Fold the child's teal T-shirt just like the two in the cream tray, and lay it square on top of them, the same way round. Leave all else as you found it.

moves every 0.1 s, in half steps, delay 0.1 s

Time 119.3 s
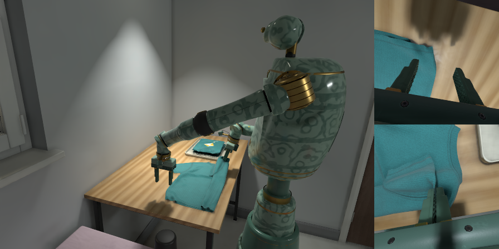C518 R562661575470595511534500594002e647607543 L478659500500600500406500535060e522568455

R512480504506500519500
R509480505509502518500e539480491
R506482505509502518500e564472578
R506486501506500514500e569464628
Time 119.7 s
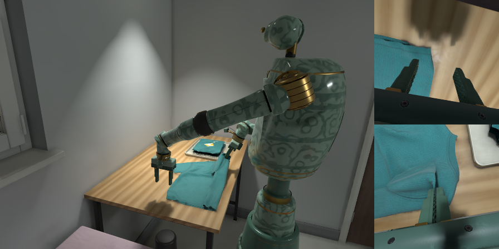C518 R564657576459590515535500594002e655603539 L478659500500600500406500535060e522568455

R510490498503498515500e554464600
R510486498504498518500e541470534
R508482497508498520500e535474498
R510482498508500520500e533474488
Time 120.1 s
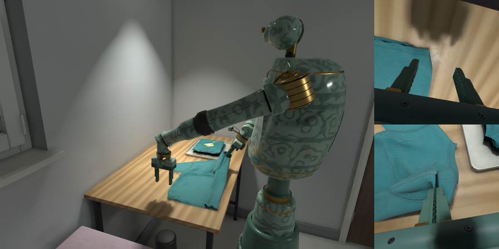C518 R566654577447583519535500594002e666597556 L478659501500600500406500535060e522568455

R509484500508500520500e531474491
R508484502508500520500e530476495
R509484500508500520500e525478495
R508488497507500517500e522482491
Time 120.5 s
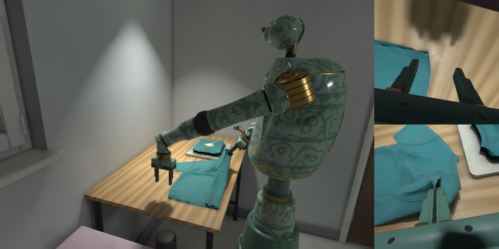C518 R567651576438575523535500594002e673591555 L478659500500600500406500535060e522568455

R505490498504500513500e514486489
R504492500503500511500e511490492
R504496500503500508500e507492495
hold
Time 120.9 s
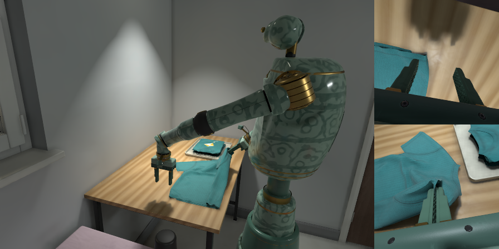C518 R569648576429565526535500594002e676588553 L478659500500600500406500535060e522568455

R501498498
hold
hold
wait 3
R497500501501502498500
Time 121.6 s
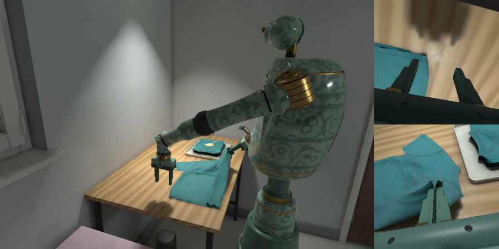C518 R569648576428564527534500594002e677588553 L478659500500600500406500535060e522568455

R495504504502502496500e493506514
R493506505501502494500
R489508508502502492500
R488512510504504488500
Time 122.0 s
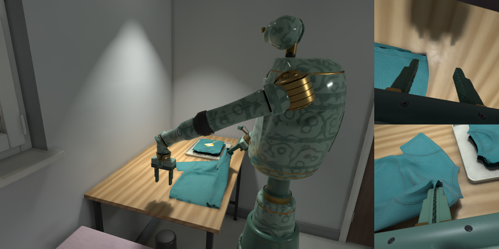C518 R568649577430566528536498593002e675589555 L478659500500600500406500535060e522568455

R488514510506504488500
R489516508505504487500
R489518508505504487500
R492518507504504488500
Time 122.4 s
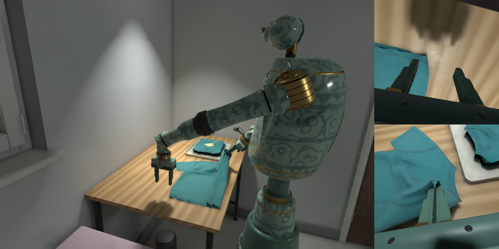C518 R566652578436570532538492592002e671593556 L478659500500600500406500535060e522568455

R495520506502502492500
R495522506502502492500
R495522506502502492500
R495522504500502491500
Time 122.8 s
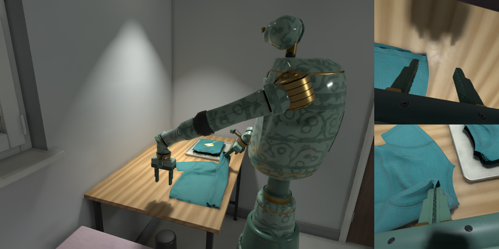C518 R564657580442574534539488591002e666597556 L478659500500600500406500535060e522568455

R495522504500502491500
R498524504502502492500
R496524503502502492500
R499522502498502490500
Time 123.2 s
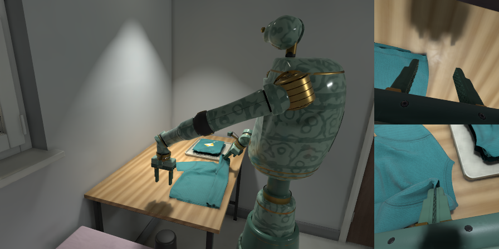C518 R563662581447577536539485591002e662599556 L478659500500600500406500535060e522568455

R499522502495502488500
R501522503492502485500
R501522503490500484500
R502520501489500483500
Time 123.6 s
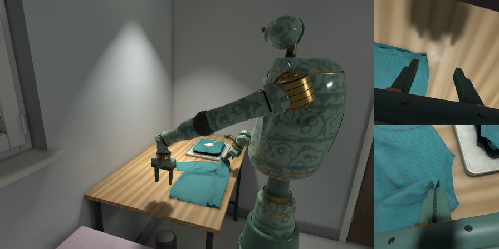C518 R563667581455583533539485591002e658601559 L478659500500600500406500535060e522568455

R500520500487500482500
R503520499487500482500e471510521
R503518499487500482500e474508516
R503516499488500485500
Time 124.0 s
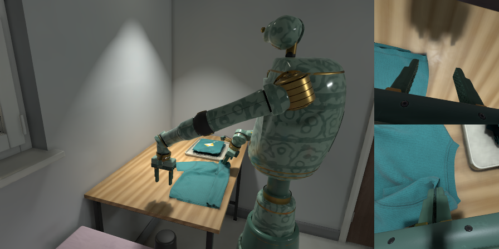C518 R563671582465590526537488592002e653603564 L478659500500600500406500535060e522568455

R502512501490500488500
R502510501494500490500
R502506501496500494500
R501504498497500496500
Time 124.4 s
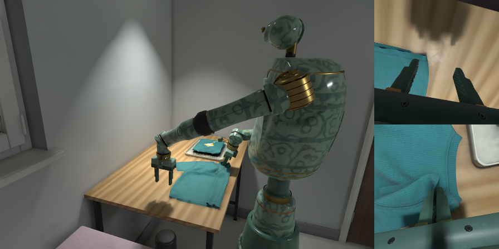C518 R563674582474595519536491593002e648604567 L478659500500600500406500535060e522568455

hold
hold
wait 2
R503494499
R503490499
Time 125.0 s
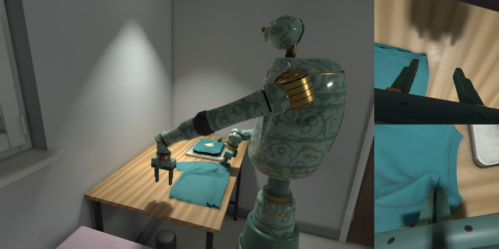C518 R563674581475595518536491593002e648604568 L478659500500600500406500535060e522568455

R505484498499500497500
R506480496
R509480496498500495500
R511480497
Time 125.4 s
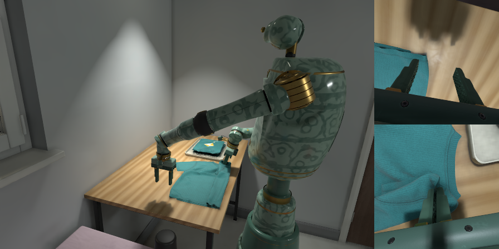C518 R564671581476595518535492593002e649604569 L478659500500600500406500535060e522568455

R511482497498502495500
R511486497498502495500
R511490497498500495500
R511494497
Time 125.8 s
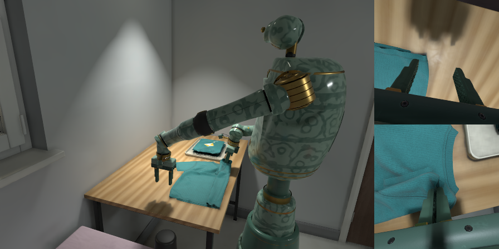C518 R566667580480596517536491593002e649603571 L478659500500600500406500535060e522568455

R512500495498500495500
R513504496497500492500
R515510497498500490500
R514516498497500492500
